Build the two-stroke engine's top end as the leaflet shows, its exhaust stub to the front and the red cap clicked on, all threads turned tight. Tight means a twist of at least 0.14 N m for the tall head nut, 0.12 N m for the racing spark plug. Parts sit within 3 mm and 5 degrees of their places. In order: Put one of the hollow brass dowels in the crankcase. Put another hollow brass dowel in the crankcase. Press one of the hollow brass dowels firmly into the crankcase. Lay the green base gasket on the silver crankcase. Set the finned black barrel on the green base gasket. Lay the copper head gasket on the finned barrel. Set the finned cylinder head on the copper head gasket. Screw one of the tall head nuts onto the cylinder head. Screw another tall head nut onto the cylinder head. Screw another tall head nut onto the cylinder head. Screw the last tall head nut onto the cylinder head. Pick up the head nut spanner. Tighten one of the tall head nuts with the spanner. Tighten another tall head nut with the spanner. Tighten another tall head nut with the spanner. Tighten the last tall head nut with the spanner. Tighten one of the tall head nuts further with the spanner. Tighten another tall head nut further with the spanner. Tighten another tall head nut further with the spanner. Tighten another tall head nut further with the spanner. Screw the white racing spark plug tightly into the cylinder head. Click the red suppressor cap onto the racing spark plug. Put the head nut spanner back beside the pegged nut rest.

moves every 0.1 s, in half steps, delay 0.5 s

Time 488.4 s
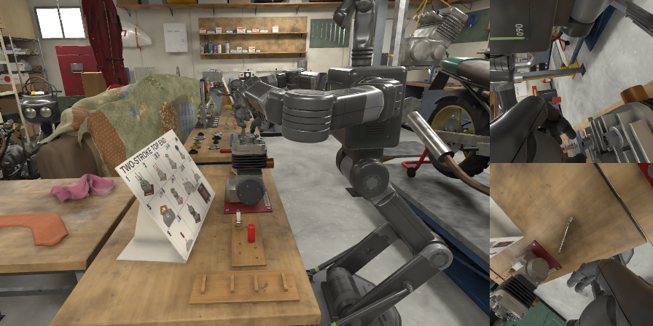C520 R495559582525500403498600500066t515506624i524587625m506588626r490540566l479539559e563523637 L510560505461567563412493452011t515472624i515435625m506457574r490460565l478461559e532527393

Lt500494500i500504500
hold
Lt499495500i500504500
Lt499500500i500504500
Lt500499499i500502500
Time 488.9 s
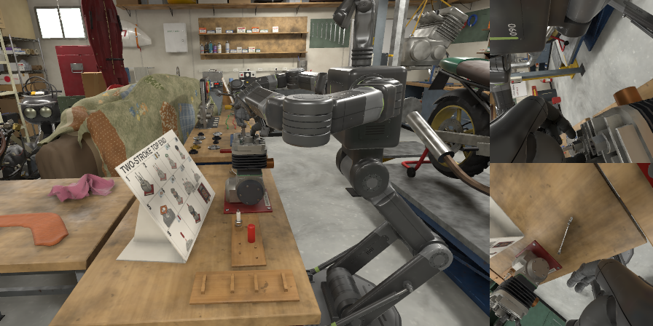C520 R495559582525500403498600500066t515506624i524587625m506588626r490540566l479539559e563523637 L510563505460567563412493452012t515472624i515434625m507457574r490460565l478461559e532529393

Lt501488496i501509497m500500499r500499499l501500499
Lt503475490i504522490m500500497r500499498l501500498
Lt505463481i507533481m500500497r500500497l501500497
Lt506459476i509537476m500500497r500500497
Lt506458475i509538475m500500497r500500497l500500497
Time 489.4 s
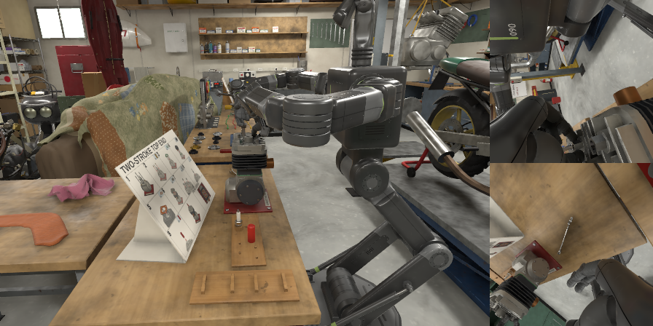C520 R495559582525500403498600500066t515506624i524587625m506588626r490540566l479539559e563523637 L510563505460567563412493452004t515467624i516440625m506457574r490460565l478461559e532529393

Lt505461477i508534478m500500497r500500497
Lt505463479i507532480m500500497r500500497l500499498
Lt504466481i506530482m500500497r500499497l501499498
Lt503470485i505525486m500500497l500499498
Lt502474488i504522489m500500497r500499498l500499498
Lt502478491i503518492
